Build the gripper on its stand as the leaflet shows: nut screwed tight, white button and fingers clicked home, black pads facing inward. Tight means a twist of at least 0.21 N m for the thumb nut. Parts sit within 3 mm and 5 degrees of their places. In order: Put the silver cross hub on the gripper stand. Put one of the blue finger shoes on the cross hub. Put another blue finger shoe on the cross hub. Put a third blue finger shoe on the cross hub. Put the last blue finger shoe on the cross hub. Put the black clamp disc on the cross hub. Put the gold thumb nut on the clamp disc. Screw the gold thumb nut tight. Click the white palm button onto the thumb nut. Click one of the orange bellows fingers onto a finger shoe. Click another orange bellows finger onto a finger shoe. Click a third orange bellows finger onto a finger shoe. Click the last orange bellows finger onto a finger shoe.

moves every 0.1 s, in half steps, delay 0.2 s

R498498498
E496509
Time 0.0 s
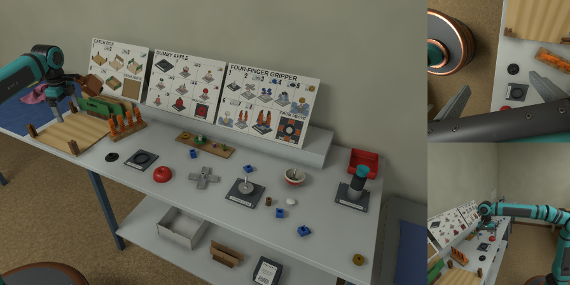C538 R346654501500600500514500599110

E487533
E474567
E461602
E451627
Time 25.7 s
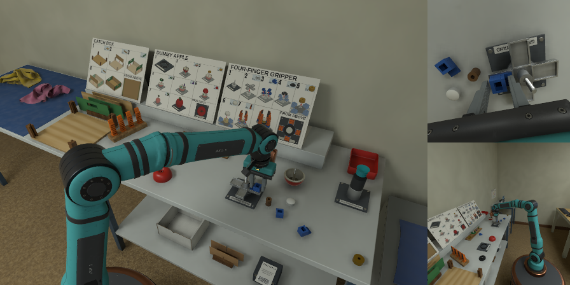C538 R532710446499600500412500547035

R546432442500478500500
R567472415500466500500
R575524404500464500521
R569560412500466500500
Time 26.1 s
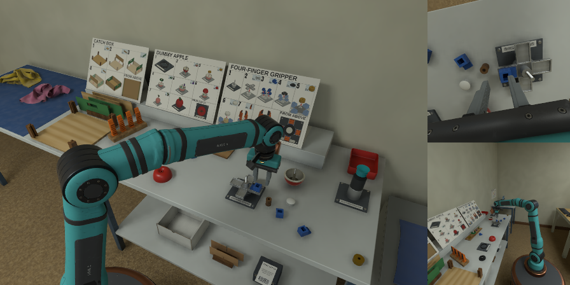C538 R536697441500600500409500542035

R550568433499474498500
R530560457499482498500
R517538476
R506516489
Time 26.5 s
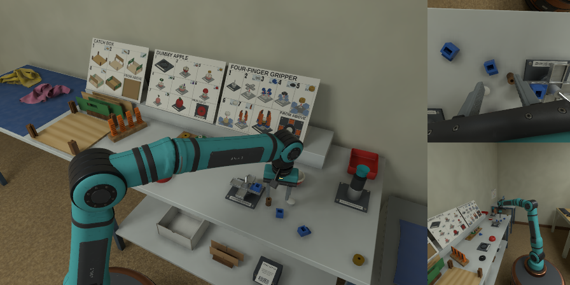C538 R548704426499600500403499523056

hold
hold
R498498498
hold
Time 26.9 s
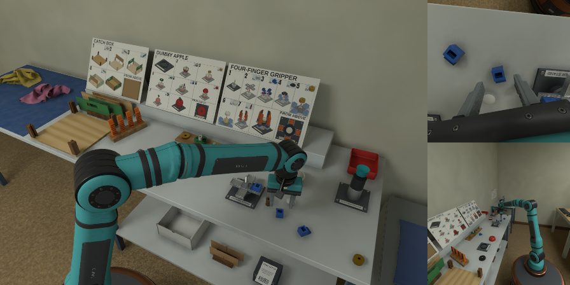C538 R551710423500600500402500519056

hold
R498510498500498500490
R500526498
R500542498
R500548498
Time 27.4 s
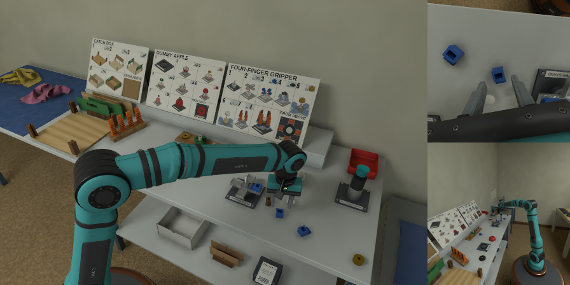C538 R551711423500600500402500518046

R497544496
R497534496
R498516498
hold
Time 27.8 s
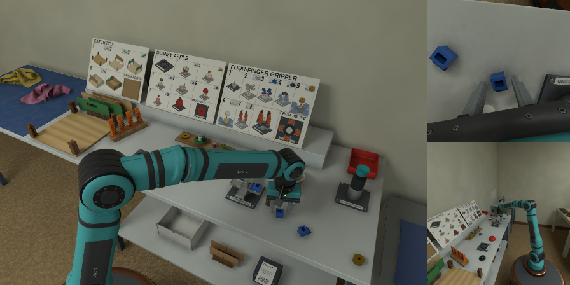C538 R551719423500600500402500518046

hold
R498498498500500500460
R498498498500500500460
R498498498500500500460
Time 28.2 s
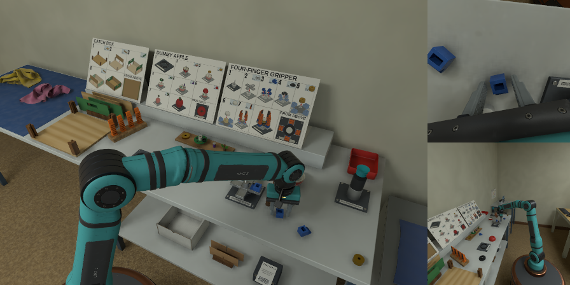C538 R551721423500600500402500518046

hold
R498496498
R498490498
R498484498
R498476498
R498474498
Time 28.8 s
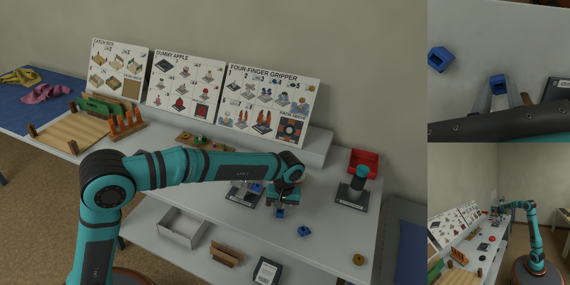C538 R551721423500600500402500518025

R500476498
R500482498
R498488500
hold
